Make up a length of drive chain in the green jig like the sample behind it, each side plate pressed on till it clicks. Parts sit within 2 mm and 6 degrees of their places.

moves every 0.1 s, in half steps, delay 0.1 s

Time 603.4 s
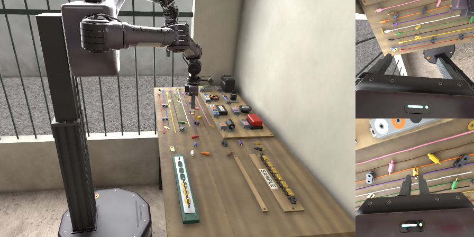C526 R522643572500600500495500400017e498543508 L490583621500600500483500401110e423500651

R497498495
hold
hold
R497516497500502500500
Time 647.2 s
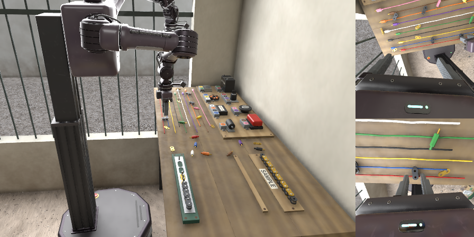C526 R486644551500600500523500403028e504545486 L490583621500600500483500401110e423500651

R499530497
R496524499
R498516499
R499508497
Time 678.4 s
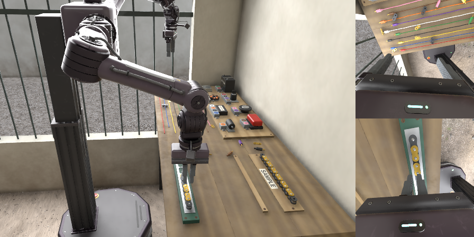C526 R510639419500600500400500498010e444539403 L490582620500600500483500401110e423500651

R533486616500538500508
R535496615499538502500
R536500613500538500500e590500534
R535500615500538500500e591498543
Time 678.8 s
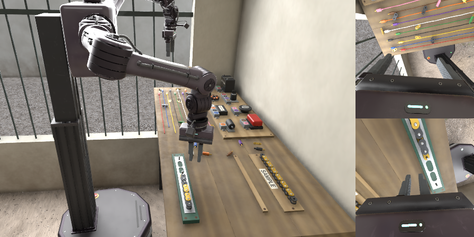C526 R517637445500600499403500526018e457540407 L490582621500600500483500401110e423500651

R533498616500540500500e588500551
R531498616502540501500e586504558
R533498615503538499503e586504569
R535498615501538498500e580510575
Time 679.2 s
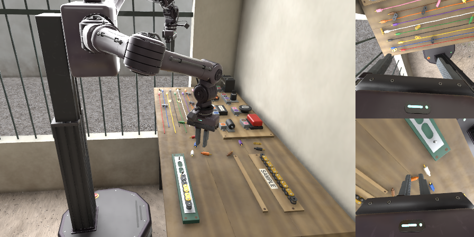C526 R525637470500600500415500553018e476540418 L490582620500600500483500401110e423500651

R535498615500538500500e574514582
R533498615500538500500e569516591
R535498615500538500500e560514596
R533500615500538500500e557506608
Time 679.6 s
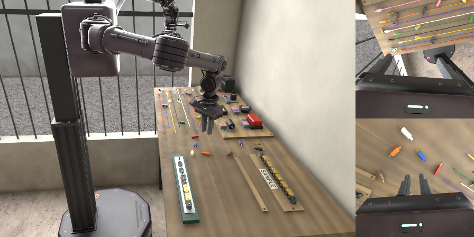C526 R533636496500600499434500575021e493542436 L490582621500600500483500401110e423501651

R532500612500538500500e548488613
R532498606501536498500e535484609
R529498596501532498500e524500603
R523504582501528498500e514510591
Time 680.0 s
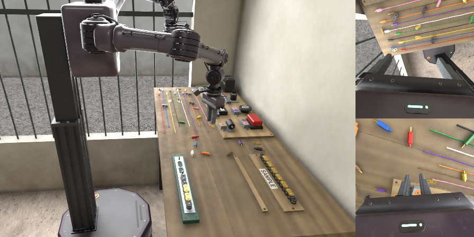C526 R540637521500600499457500590021e503541460 L490582621500600500483500401110e423501651

R519510568501524498500
R515516549502518501500
R509520535502514501500
R505520516501510498500
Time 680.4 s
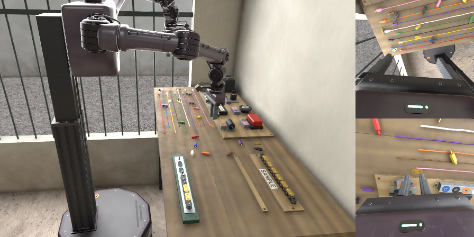C526 R544640535499600500473500596021e505544477 L490583621500600500483500401110e423500651

R501514504501506498500
hold
R497502497
hold
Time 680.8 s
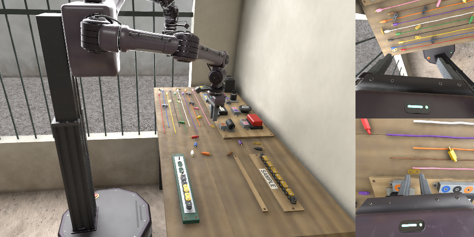C526 R545642537500600500477500597021e504546481 L490583621500600500483500401110e423500651

hold
R499498497
hold
R497504497500500500520
R495516496
R495528496
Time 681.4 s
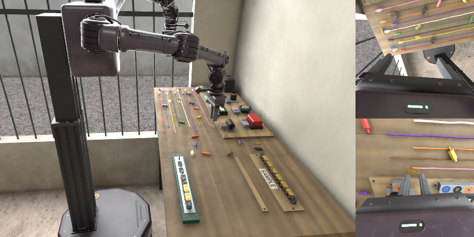C526 R545643537500600500477500597021e504547481 L490583621500600500483500401110e423500651

R497532497
R497530497
R497522497
R497514497
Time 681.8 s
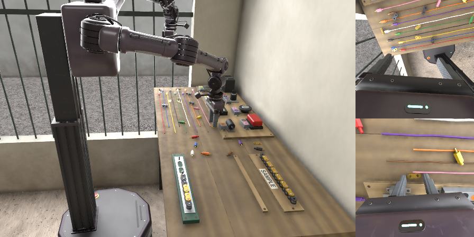C526 R545650536500600500477500597041e503550483 L490583621500600500483500401110e423501651

hold
hold
R499498497501500498460
hold
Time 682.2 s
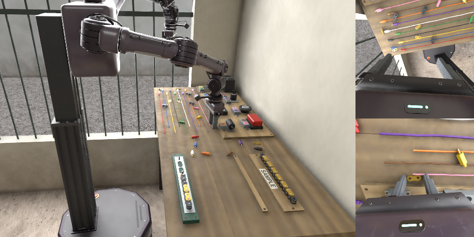C526 R544652536500600500477500597041e503552483 L490583621500600500483500401110e423500651

R499498497500500500500
hold
hold
hold
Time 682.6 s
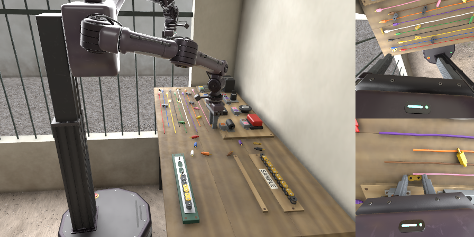C526 R545652536500600500477500597033e503552483 L490583621500600500483500401110e423500651

hold
hold
R496500494
R496500492
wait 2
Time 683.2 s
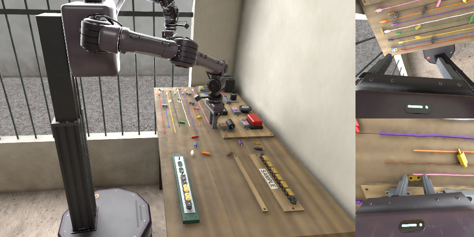C526 R544652536500600500477500597033e503552482 L490583621500600500483500401110e423500651

hold
R489496503
R481494506
R480496508
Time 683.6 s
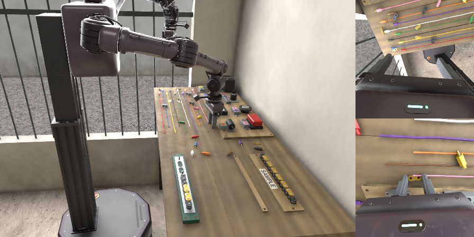C526 R543652536500600500477500597033e503552482 L490583621500600500483500401110e423500651

R481500506
R489502503
hold
hold
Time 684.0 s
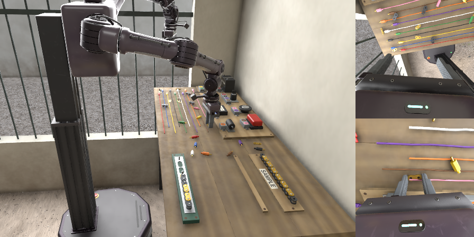C526 R541652538500600500477500597033e503552482 L489583621500600500483500401110e423500651

hold
R497498497500500500510
R497498497500500500508
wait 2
R499494497
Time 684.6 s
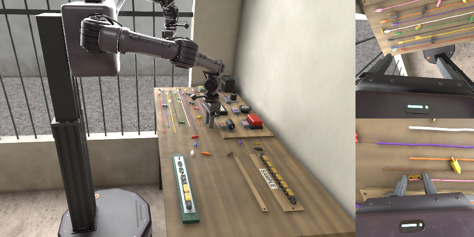C526 R540652538500600500477500597043e503552482 L490583621500600500483500401110e423500651

R499476497
R497458497500496500495e505472497
R497466497500476500500
R497484497500454500495
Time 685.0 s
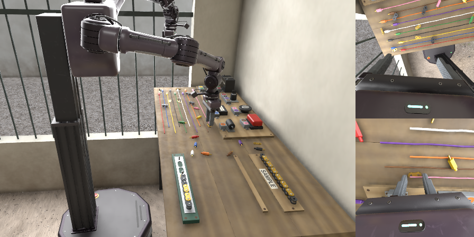C526 R541646538500600499473501596036e504547480 L490583621500600500483500401110e423501651

R498494499500444500500
R498494499500442500496
R497496497500442500500
R499494497502442501500
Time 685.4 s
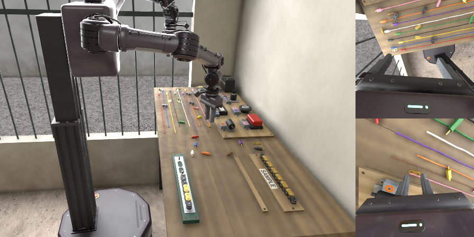C526 R540645538500600499440501580027e504545481 L490583621500600500483500401110e423501651

R499494497502442501500
R497494497500442500500e500480513
R497494497500442500500
R499494497500442500500
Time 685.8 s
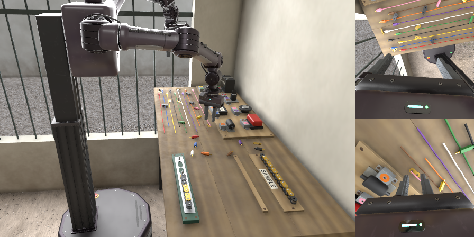C526 R540644538500600500409500541027e505540482 L490583621500600500483500401110e423501651

R498496499501444498500
R496496499501448498500
R499494497500456500500
R499494497500462500500
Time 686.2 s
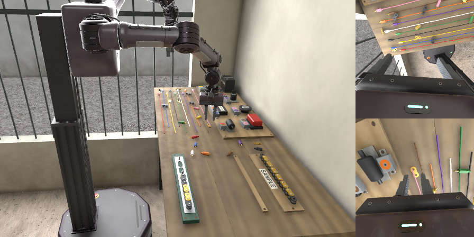C526 R540643538500600500400500505027e505538482 L490583621500600500483500401110e423501651

R497496497500470500500
R497498497500478500500e497488514
R499500497500484500500
R499500497500490500500
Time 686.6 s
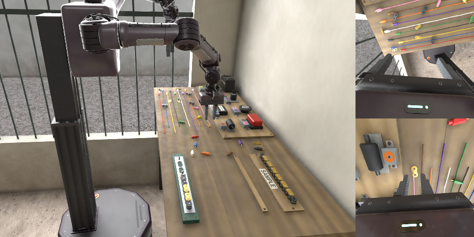C526 R540643538500600500402500481027e504535484 L490583621500600500483500401110e423501651

hold
hold
R497512497
R497524497
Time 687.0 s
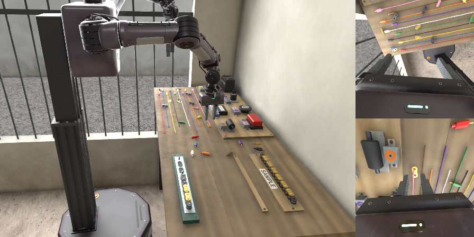C526 R540643538500600500403500477027e504534484 L490583621500600500483500401110e422501651

R497530497
R497532497
R499526497
R499518497
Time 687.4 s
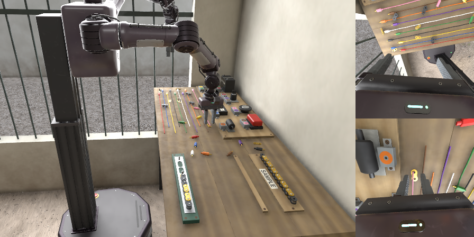C526 R540650538500600500403500477027e504540486 L490583621500600500483500401110e422501651

R499508497
hold
R497500497501500498473
hold
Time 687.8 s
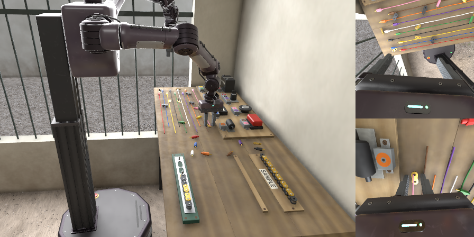C526 R540652538500600500403500477027e504540486 L490583621500600500483500401110e422501651

hold
hold
hold
R501500498500500500500
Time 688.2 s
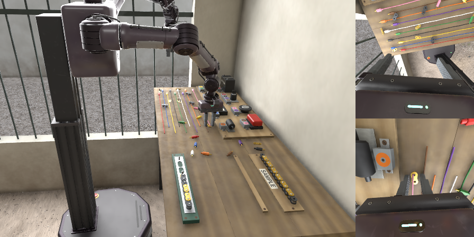C526 R540652537500600500403500477018e504540486 L490583621500600500483500401110e423501651

hold
hold
hold
R499478497
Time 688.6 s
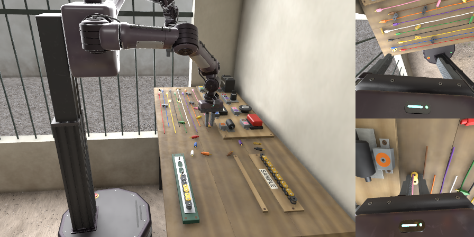C526 R540652537500600500403500477015e504540486 L490583621500600500483500401110e423501651

R497454495
R490436473
R481432443500502500500
R474450415502504501500
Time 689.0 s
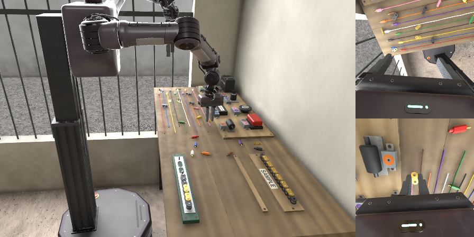C526 R539642534501600500403500477015e505535481 L490583621500600500483500401110e423501651

R466474394e487472401
R464492387500502500500e479476404
R464498387499504502500e472488402
R464500387499504502500e464508399
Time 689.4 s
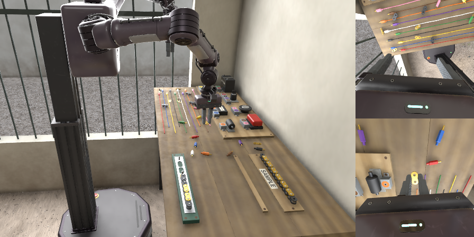C526 R533637511501600500402501479015e502527459 L490582621500600500483500401110e423501651

R464498387500504500500e455516401
R464500389e445522399
R464500387500504500500e434528402
R463500384e426528412
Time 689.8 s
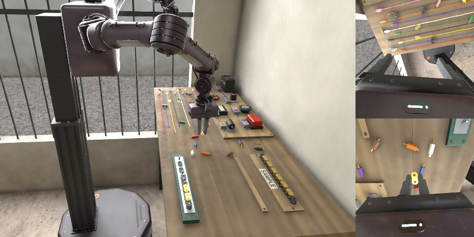C526 R525636486500600501402500482015e491529435 L490582621500600500483500401110e423500651

R462500386498504499500e422520423
R465498389e419518433
R465498389499504502500e414520437
R464498389499504502500
